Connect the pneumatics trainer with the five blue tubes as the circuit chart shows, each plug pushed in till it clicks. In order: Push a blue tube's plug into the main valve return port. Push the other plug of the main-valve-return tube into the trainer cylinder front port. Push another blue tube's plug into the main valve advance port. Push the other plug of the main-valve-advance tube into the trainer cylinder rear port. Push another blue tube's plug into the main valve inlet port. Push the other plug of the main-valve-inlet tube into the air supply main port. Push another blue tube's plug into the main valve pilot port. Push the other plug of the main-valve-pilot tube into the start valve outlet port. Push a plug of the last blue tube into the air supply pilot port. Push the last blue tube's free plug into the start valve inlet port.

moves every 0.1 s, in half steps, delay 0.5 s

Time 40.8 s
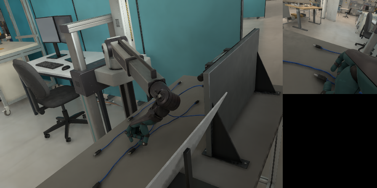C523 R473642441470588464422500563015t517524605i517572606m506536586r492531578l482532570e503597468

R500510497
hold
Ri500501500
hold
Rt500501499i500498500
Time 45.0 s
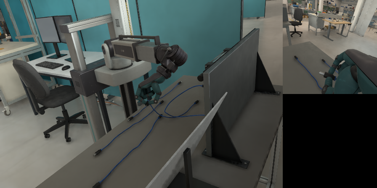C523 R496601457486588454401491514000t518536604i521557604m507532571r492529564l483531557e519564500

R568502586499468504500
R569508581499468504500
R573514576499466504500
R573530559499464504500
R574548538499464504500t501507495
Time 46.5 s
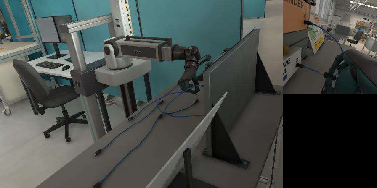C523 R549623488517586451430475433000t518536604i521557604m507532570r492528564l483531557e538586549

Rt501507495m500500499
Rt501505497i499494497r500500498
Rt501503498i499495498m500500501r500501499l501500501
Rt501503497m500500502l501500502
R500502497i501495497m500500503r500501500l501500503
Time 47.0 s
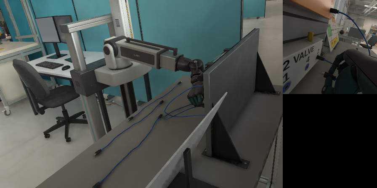C523 R557633479523585453440474424000t518536604i521557604m507532570r492528564l483531557e541595541

R498502496r499501500
hold
hold
hold
R517498488507500508500
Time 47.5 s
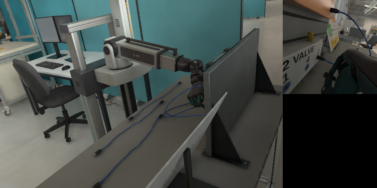C523 R556633479523585453440474424000t520536604i519558605m507532572r492529565l483530557e540595541

R531498475510498513500
R536498472509498512500t499502498m500501501r500500499l501500502
R528500476
R520500483
R513500490
hold
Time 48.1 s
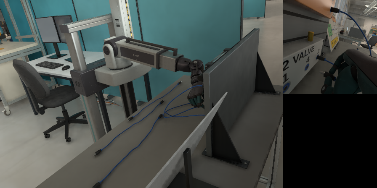C523 R558633477520587455441474424000t520536604i519558605m507532573r492530566l483530558e545594537

Rt500503498i501493496
Rt501504498m500500499r500500497l501501500
Rt501505497i502492495m500499498l500501499
Rt501506497i502491495m500499497
R494502501t501507496i502490494
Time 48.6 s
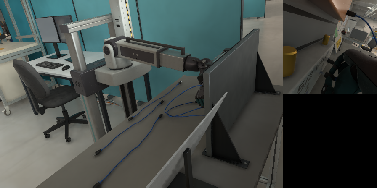C523 R563633473517589458442474423000t518536604i519558604m507533573r492529566l483530559e550593533

R476502515l501500500
R469502522t500506496i501492496
R479500514t500503498i501495498
Rm500500501l501500501
Rm500501502r499500500l501500502
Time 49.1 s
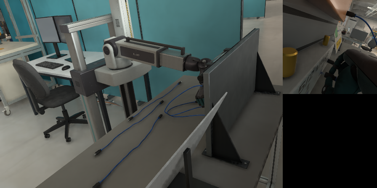C523 R563632473517589457442474423000t518536604i519558604m507532571r492529564l482531558e549593534

hold
R506498495m500500502l501500502
R521496486
R527496480
R522500481
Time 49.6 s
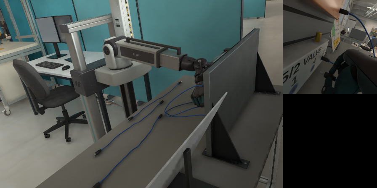C523 R559633476517589457442474423000t519536605i519558604m507532571r492529564l483531557e545593537

R511500488
R504500495
Rr499500500l501500502
Rt500504497i501493496r500500499l501500501
Rt500503498i501494497
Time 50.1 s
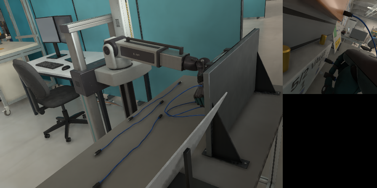C523 R563632474517589458442474423000t519536604i519558604m507532573r492529565l483531558e550593534

Rm500500499
Rm500501500r500500499l501500501
R502502497t501507496i502491494m500501501
Rt501511493i503487491m500500501
R504500495t501513492i503486490m500500499r499500498l501500500
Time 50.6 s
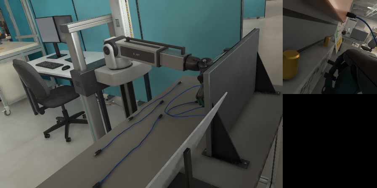C523 R564632473517589457442474423000t518536604i519558604m507532573r492529566l483531559e550593533

R505500494t502516490i504484489m500500498l501500499
R508502493t503518487i504483487m500500497r500500497
R508502493t504521485i505482486
R509502492t504523483i505480484
R510502490t504523482i505479483l501501500
R512502491
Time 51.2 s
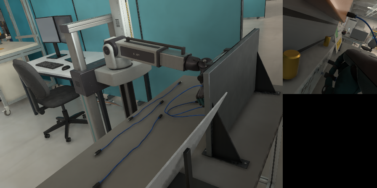C523 R564632473517589457442474423000t517536604i519556603m507533573r492529566l483530559e550593533

R514502488t505523481
R515502486
R518502486t505523482i505478481
hold
hold
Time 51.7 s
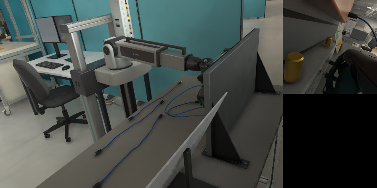C523 R565632472517589457442474423000t516537605i519556603m507533570r492529564l483531557e551593532

hold
hold
hold
R502502497
R497502500
